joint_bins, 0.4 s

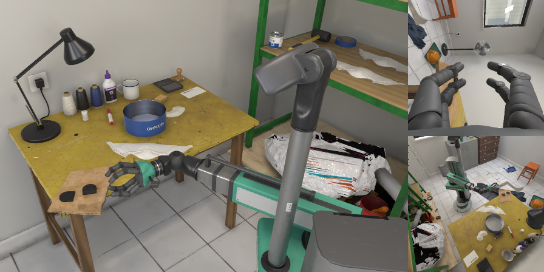R joints -67 47 47 89 -60 -89, 124 724 107, -61 80 -2, -1 2 100, 42, tips 18 -29 147, 18 29 147, -18 29 146, -18 -29 147. Torso joints 542. Camera -809 331 972, 82 8 -56, 11 -99 2

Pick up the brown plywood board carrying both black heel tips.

128 128 128 128 128 128 85 128 128 128 128 128 128 128 128 128 128 128 128 96
